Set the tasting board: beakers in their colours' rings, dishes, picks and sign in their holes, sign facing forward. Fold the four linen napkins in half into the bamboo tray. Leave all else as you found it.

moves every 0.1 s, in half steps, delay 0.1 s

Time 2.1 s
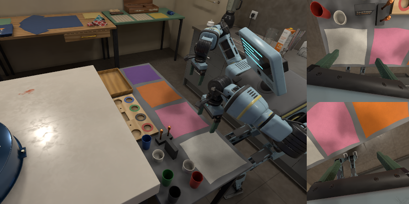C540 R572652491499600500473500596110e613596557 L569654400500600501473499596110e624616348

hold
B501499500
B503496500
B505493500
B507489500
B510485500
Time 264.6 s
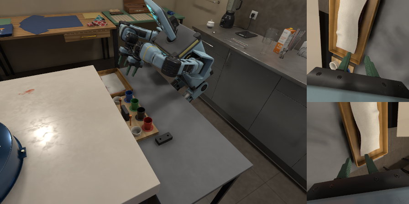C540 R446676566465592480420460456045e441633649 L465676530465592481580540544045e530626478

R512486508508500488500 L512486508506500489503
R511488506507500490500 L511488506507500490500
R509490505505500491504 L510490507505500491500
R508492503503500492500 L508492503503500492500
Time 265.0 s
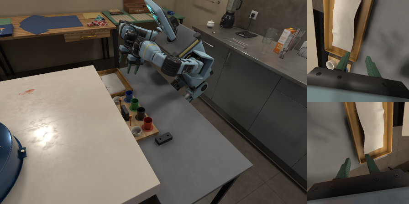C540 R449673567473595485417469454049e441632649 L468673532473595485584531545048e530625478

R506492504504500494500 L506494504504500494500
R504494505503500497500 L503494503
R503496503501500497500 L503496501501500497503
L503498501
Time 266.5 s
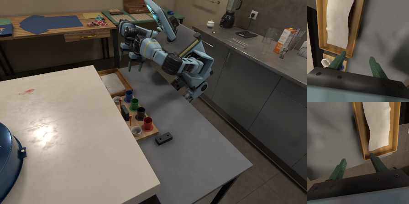C540 R454669571482598490414479453077e442630649 L474669534482598490586521547077e531622478

R533470529509500487500 L543470513509500487500
R533472529509500485510 L543472511507500486510
R530476526508502488500 L538474511505500487500
R526478523507500490507 L533478509506500489506
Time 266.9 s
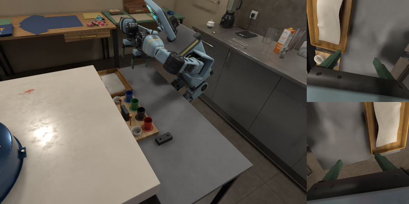C540 R461662577492600496413490452100e443626651 L483662536491600495587510548100e533620478

R522480519505500491500 L528480507505498491500
R517484514503500492503 L522484505503498492504e509486500
R512488512504500494500 L516488506504500494500
R509492509 L511492504
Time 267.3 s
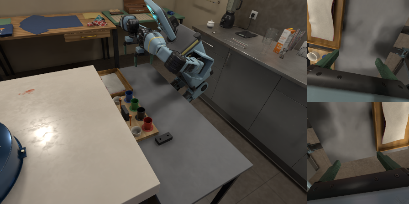C540 R466658581498600499412498452110e444625652 L490658538498600499587502549110e535618477

R505496502 L505496502501500497500
hold
L500500500
hold
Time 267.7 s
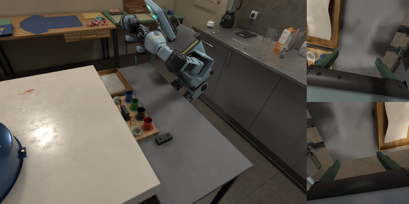C540 R467657582500600500412500452110e444624652 L491657539500600500587500549110e535617477

hold
hold
hold
hold
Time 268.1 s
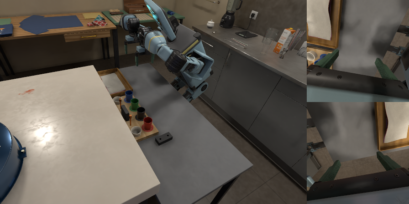C540 R467657582500600500412500452110e444624652 L491657539500600500587500549110e535617477

hold
hold
hold
hold
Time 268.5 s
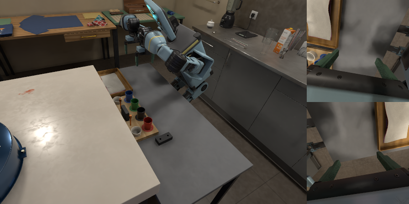C540 R467657582500600500412500452110e444624652 L491657539500600500587500549110e535617477

done
